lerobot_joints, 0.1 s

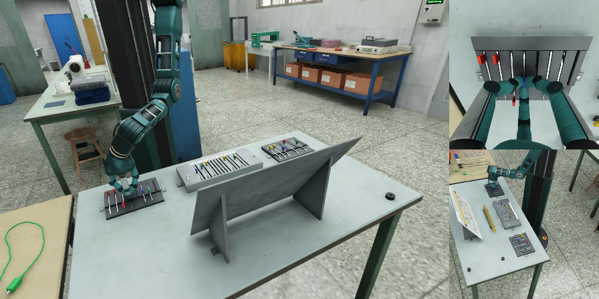R joints 88 15 71 -40 -81 -95, 23 -395 859, 0 0 -100, 98 20 0, 3, tips 0 -10 152, 8 5 152, -8 5 152. Torso joints 828. Base. Camera 568 -937 1375, -28 83 -48, 96 28 -6
{"j1.pos": 88.1, "j2.pos": 14.9, "j3.pos": 71.4, "j4.pos": -40.1, "j5.pos": -80.8, "j6.pos": -95.1, "grip.pos": 2, "thumb_x.pos": 0.0, "thumb_y.pos": -10.1, "thumb_z.pos": 152.4, "index_x.pos": 8.2, "index_y.pos": 4.7, "index_z.pos": 152.2, "middle_x.pos": -7.9, "middle_y.pos": 4.6, "middle_z.pos": 152.1, "t1.pos": 828.0, "forward.pos": 0.0, "left.pos": 0.0, "turn_left.pos": 0.0}

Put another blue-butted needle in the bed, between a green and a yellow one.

{"j1.pos": 88.2, "j2.pos": 14.5, "j3.pos": 73.3, "j4.pos": -39.9, "j5.pos": -81.9, "j6.pos": -96.2, "grip.pos": 0, "thumb_x.pos": 0.0, "thumb_y.pos": -3.1, "thumb_z.pos": 148.9, "index_x.pos": -0.7, "index_y.pos": -0.2, "index_z.pos": 146.3, "middle_x.pos": 1.8, "middle_y.pos": -0.7, "middle_z.pos": 146.8, "t1.pos": 828.0, "forward.pos": 0.1, "left.pos": 0.0, "turn_left.pos": 0.0}
